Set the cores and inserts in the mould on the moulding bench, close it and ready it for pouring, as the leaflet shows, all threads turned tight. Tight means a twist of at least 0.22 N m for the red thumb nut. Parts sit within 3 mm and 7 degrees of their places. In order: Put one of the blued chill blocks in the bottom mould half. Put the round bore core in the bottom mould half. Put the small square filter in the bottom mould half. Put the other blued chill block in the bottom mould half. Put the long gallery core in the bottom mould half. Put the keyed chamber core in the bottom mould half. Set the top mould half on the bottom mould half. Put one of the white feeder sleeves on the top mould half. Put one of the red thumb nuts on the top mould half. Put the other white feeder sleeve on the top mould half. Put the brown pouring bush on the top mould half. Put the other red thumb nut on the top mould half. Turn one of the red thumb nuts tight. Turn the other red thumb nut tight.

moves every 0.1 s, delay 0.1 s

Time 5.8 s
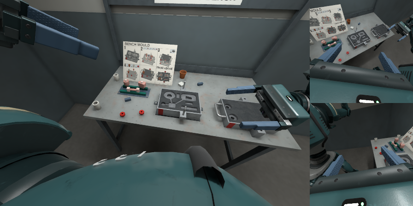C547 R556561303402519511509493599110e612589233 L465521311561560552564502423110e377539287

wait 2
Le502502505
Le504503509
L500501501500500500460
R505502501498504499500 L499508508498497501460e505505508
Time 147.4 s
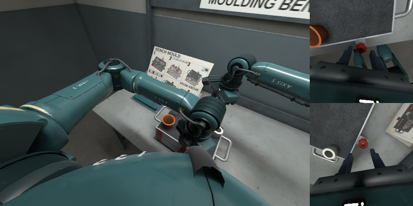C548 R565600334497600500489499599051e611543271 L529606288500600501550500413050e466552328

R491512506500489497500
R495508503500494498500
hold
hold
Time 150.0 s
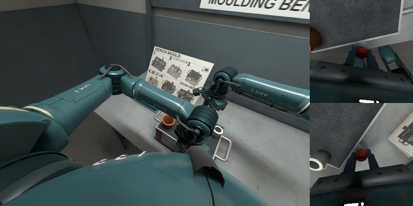C548 R562613336500600500489500599032e606548275 L528614288500600500536500407030e465555328

R500500500501547500500 L500500500500547500500
R500500500501551500500 L500500500500551500500
R500500501501551500500 L500500499499551500500e503487501
R500500501501551500500 L500500499499551500500
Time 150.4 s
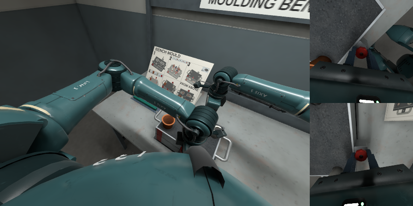C547 R562613335500600500549500587032e606549275 L528614288500600500475500403030e465552328

R501500501502552500500 L500500499499552500500
R501500502502552499500 L500500499499552501500
R501500502501551499500 L500500499499551501500
R502500502501552499500 L500500499499552501500
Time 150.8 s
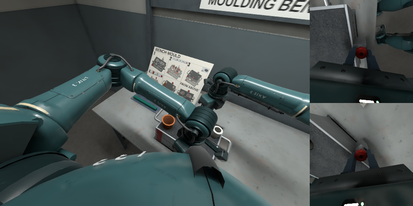C547 R562613335499600499598501518032e606552275 L528615288501600500410501457030e466547329

R502500502501552499500e500500500 L500500499499551501500
R503500502501552499500 L500500499499551501500
R503500502501552499500 L500500499499552501500
R503500502501552499500 L500500499500552501500
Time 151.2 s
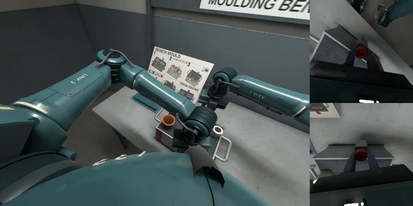C547 R562613335499600499588501452032e606552275 L528615288501600500403501524030e466544329

R504500502501552499500 L500500499500551502500
R504500501501552499500 L500500499500551502500e504490500
R504500501501551499500 L500500499500551501500
R504500501501548499500 L500500499500549501500
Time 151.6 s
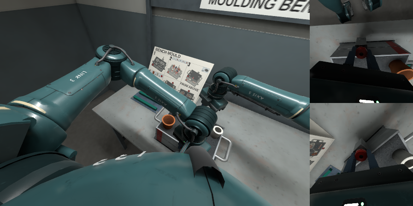C548 R562613335499600499529500404032e606554274 L528615288501600499447501585030e467541329

R504500500501544499500 L500500499500543501500
R504500500500537499500 L500500499500536501500
R504500499500527499500 L500500499501527501500
R504500499500515499500 L500500499501515501500
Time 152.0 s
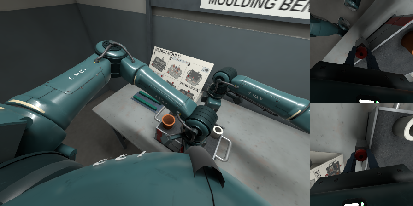C548 R562613336498600500464499407032e605556274 L528614287501600499510501599030e468539329

hold
hold
R500500499500500500500 L500500499500500500500
hold
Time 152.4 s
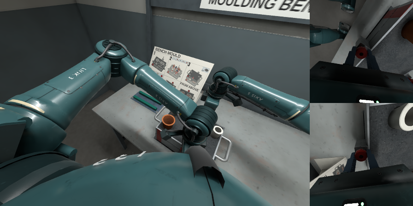C548 R562613336498600500452499412032e605557274 L528614287501600499524501597030e468539329

hold
hold
R500500500500500500500 L500500500500500500500
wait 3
R500500500500500500513 L500500500500500500514
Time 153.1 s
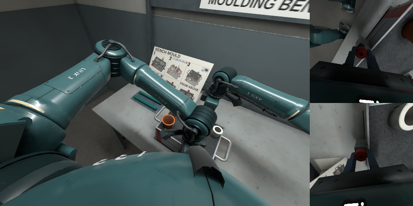C547 R561613336498600500452499413031e605557274 L528615288501600499524501597030e468539329

hold
hold
L500500500
hold
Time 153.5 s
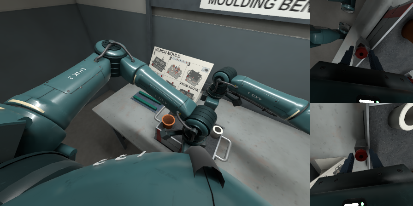C547 R561613336498600500451499413044e605557274 L528615288501600499525501597044e468539329

R501500499500490499500 L500500500501490501500
R503500499500477499500 L500500500501476501500
R503499499500464499500 L500500500500464501500
R502499500501455500500 L500500500499455500500
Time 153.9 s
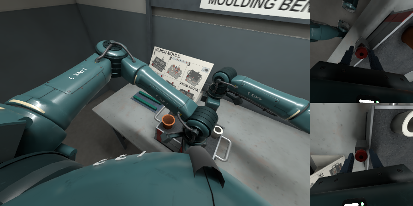C547 R562613336499600500474500404045e605556274 L528615288500600499500501600044e468540329

R500500500501451500500 L500500500500451500500
R500500500500449500500 L500500500500449500500
R500500500500450500500 L500500500500450500500
R500500501500450500500 L500500500500450500500
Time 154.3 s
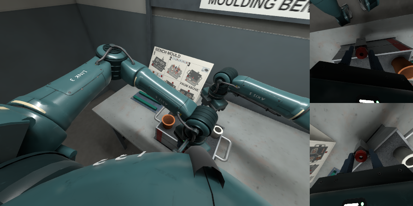C547 R562613336499600501546501411045e606554274 L528615288500600498433501574044e467542329

R500500500500449500500 L501500499500449500500
R500500500501448500500 L500500500499448500500
R500500500501449500500 L500500500499449501500
R500500500500449500500 L500500500500449501500
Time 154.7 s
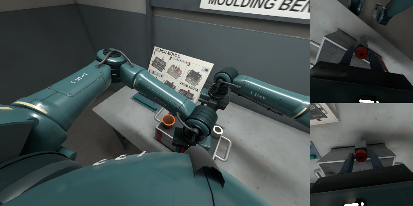C547 R562613336498600501591502459045e607553274 L528615287501600498401501516044e466545329

R500500500500449500500 L500500500500449500500
R500500500500450500500 L500500500500450500500
R500500500500449500500 L500500500500449500500
R500500500500449500500 L500500500500449500500
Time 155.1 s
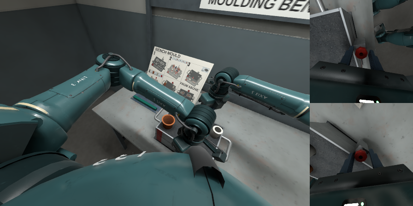C547 R562613336497600500590502544045e607551274 L528615287501600497424499435044e465549329

R500500500500449500500 L500500500500449501500
R500500500500450500500 L500500500500450501500
R500500500500449501500 L500500500500449500500
R500500500500449501500 L500501500500449500500
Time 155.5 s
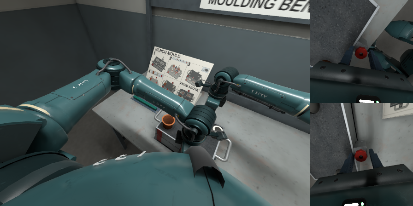C547 R562613336497600499543502590045e606550275 L528614288502600498482498402044e464552329

R500500500500449500500 L500500500500449500500
R500500499501449500500 L500500500500449501500
R500500500501450500500 L500500501500450501500
R501500500500449500500 L500500500500450500500
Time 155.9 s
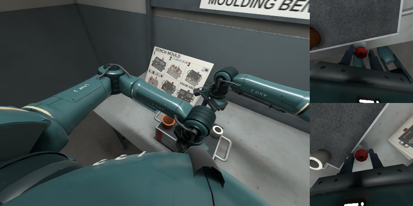C547 R562613335497600499458500591045e606549275 L528615288502600499564498423044e463558327

R500500500500449500500 L500500500500449500500
R500500500500449500500 L500500500500449501500
R500500500500449500500 L500500500500450501500
R500500500500450500500 L500501500500450500500e499517494
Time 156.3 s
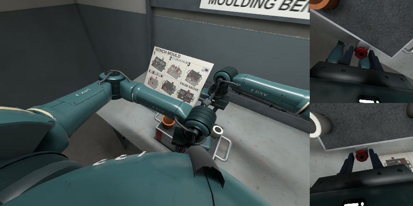C547 R562613335498600498407499536045e606548275 L528614288501600499599499489044e463563326

R500500500500456500500 L500501500500455500500
R500500500500464500500 L499500500500463501500
R500500500500476500500 L500500500500476501500
R500500500500490500500 L500500500500491500500
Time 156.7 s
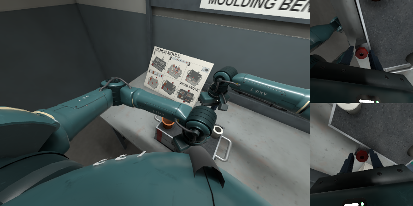C547 R562613335499600498403499476045e606547276 L528614288501600500587500549044e463568324

hold
hold
R500500500500500500460 L500500500500500500460
R500500500500500500460 L500500500500500500460
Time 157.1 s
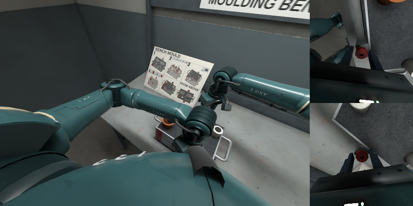C547 R562613336499600499404499471044e606547276 L528614288501600500585500552044e462568324

R500500500500500500460 L500500500500500500460
L500500500500500500465
hold
R502500500500509499500 L500500500500509500500
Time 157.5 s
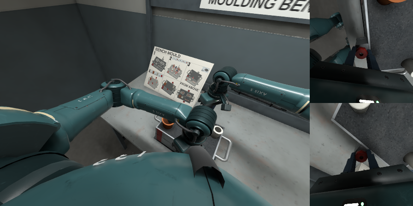C547 R562613335499600498404498471031e606547276 L528614288501600500585499553030e462568324

R502500500501523499500 L500500500500523500500
R502500501501537499500 L500500500500536500500
R502500501500547499500 L500500500500545500500
R502500500500551499500 L500500499500549500500
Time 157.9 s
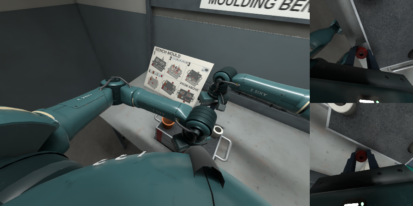C547 R562613335499600499400499502031e606548276 L528614288501600500597499523030e463566325

R502500500500553498500 L500500499500551500500
R503500500500552498500e500498500 L500500499500551500500
R503500500500553498500 L500500499500551500500
R503500500500553498500 L500500499500551500500
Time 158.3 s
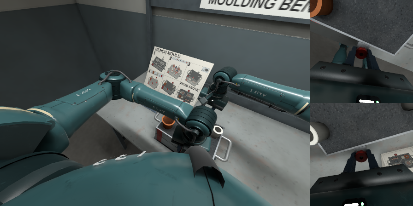C548 R562613335499600499437500578031e606549275 L528615288501600500581499442030e464559327

R503500500500553499500 L500500499500552500500
R503500500500553499500 L500500499500552500500
R503500500499553499500 L500500499500551500500
R503500500499553499500 L500500500500551500500
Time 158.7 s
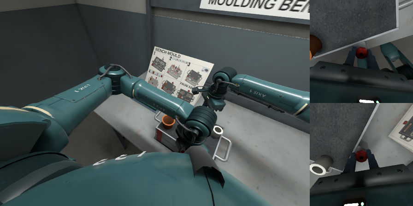C548 R562613336499600499511501599031e606550275 L528615288501600499516499401030e464554328

R503500499499553498500 L500500500500551500500
R503500499499553498500 L500500500500552500500e503486502
R503500499500553499500 L500500500500552500500
R502500499500554499500 L500500500500551500500
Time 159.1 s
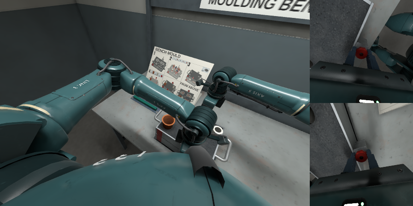C548 R562613336499600498578502562031e606552275 L528615288501600499442500418030e465549329

R502500499500553498500 L500500500500551500500
R502500499500552498500e500500500 L500500500500551500500
R502500499500553498500 L500500500500552500500
R502500499499553498500 L500500500500552500500
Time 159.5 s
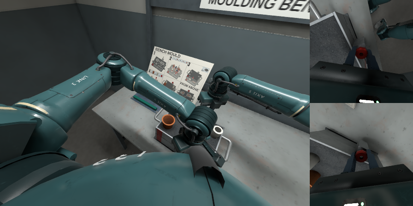C548 R562613336498600499600502499031e606552275 L528615288501600499404501472030e466546329

R502500499499553499500 L500500500500551500500
R502500499499552499500 L500500500500550500500
R501500499499553498500 L500500500500552500500
R501500499499553498500 L500500500500552500500
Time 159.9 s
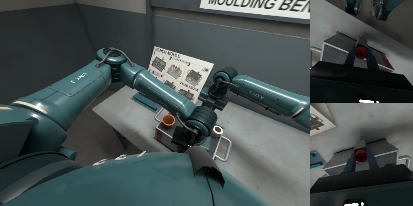C548 R562613336498600499569501428031e606554274 L528615288501600499412501548030e467543329

R501500499499552499500 L501500500500551500500e505489499
R501500499500550499500 L501500500500549500500
R501500499500547499500e499502500 L501500500500546500500
R501500500499539500500 L501500500500539500500
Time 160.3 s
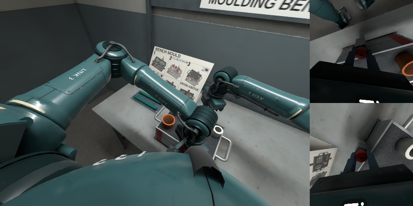C547 R562613336499600499498499400031e605556274 L528614288501600499470501595030e468539329

R501500500500531500500 L501500499500531500500
R501500500500520500500 L501500499500519500500
L501500499500508500500
R501500500500502500500
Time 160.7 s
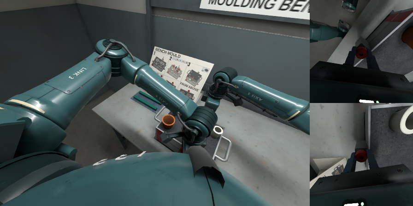C548 R562613335499600499452498412031e605557274 L528615288501600499518500598030e469538329

hold
R501500500500500500513 L501500499500499500514
hold
R500500500500499500500
